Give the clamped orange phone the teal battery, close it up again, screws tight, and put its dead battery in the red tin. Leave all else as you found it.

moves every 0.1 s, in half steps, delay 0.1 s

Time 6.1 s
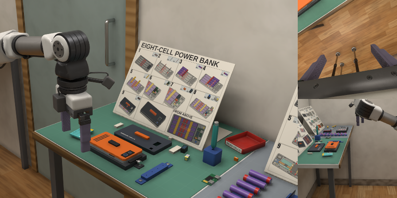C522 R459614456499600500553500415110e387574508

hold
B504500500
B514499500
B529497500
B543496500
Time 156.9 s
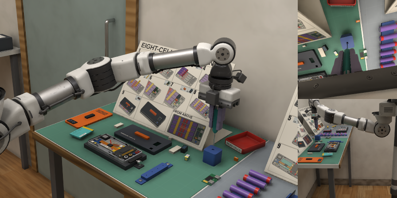C522 R554627503499600499573500432014e467591516

hold
R500512500
R500526500
R500540500
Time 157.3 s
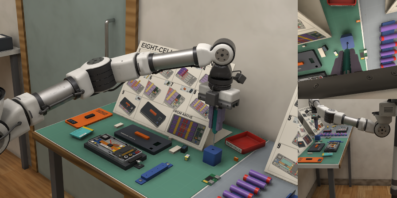C522 R554628503499600499573500432014e467591517

R500544500
R500544500
R500542500
R500530500
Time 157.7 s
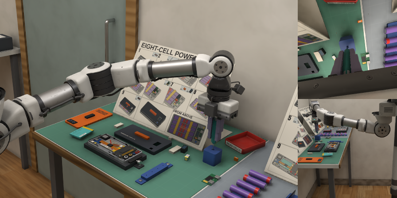C522 R554637502499600499573500432014e466595519

hold
hold
R500500500500502500521
hold
R500500500500500500500
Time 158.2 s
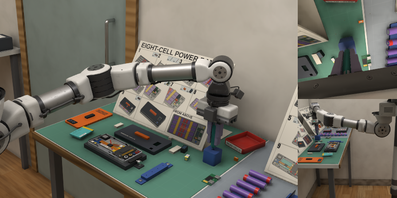C522 R554640503500600499573500432014e466597519

hold
hold
hold
hold
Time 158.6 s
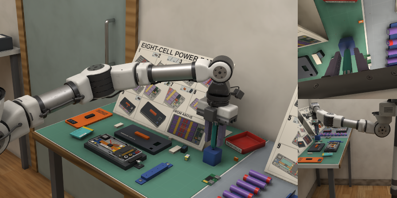C522 R553640503500600499573500432035e466597519

hold
R500474500
R500444500
R500418500
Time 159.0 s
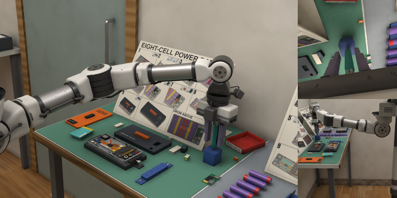C522 R554637503499600499573500432035e466595518

R498412500
R488410499
R472420499
R436462501
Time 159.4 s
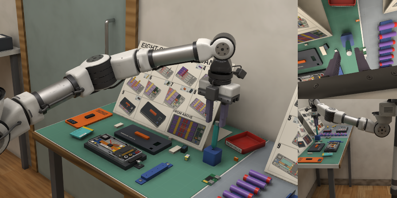C522 R553621502500600499573500432035e467588515

R404510500500500500487e413486576
R384544503e394500590
R382552501
R382554499
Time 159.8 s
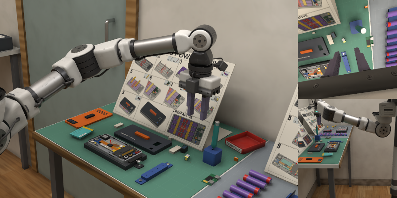C522 R536619503500600500573500432035e452584528

R382556501
R382556501
R382556501
R382554499
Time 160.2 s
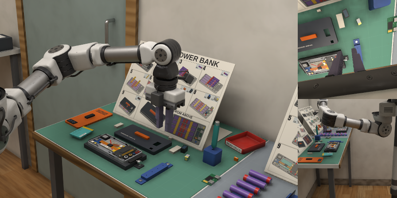C522 R513630503501600500573499432022e432590541

R386554499500500502500
R408552500
R436548499
R468530499
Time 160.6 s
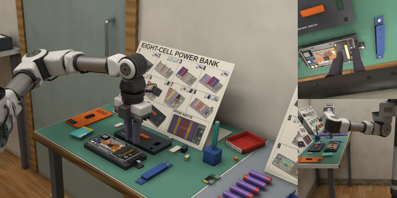C522 R491640503500600500573500432022e412596547

R488512499
hold
hold
R500516500
